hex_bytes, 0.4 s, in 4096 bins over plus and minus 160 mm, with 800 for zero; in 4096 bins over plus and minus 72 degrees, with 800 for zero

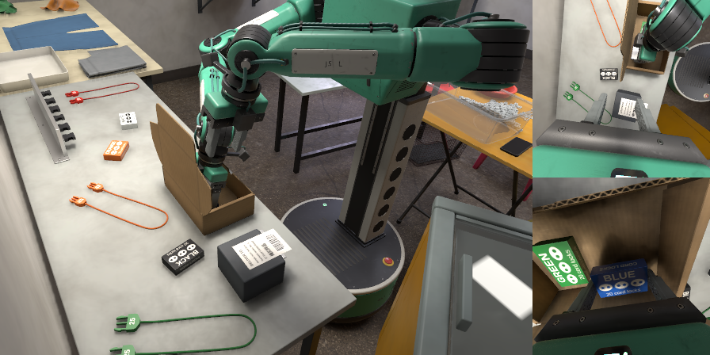R -136 701 784, -20 97 -15, 58 0 -81, 84. L -61 431 644, -23 97 9, 81 14 57, 50. Base. Camera 744, 3 62 79, 100 -5 0

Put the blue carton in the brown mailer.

8397FE8DA8008008004148008008008008008008AE800800800
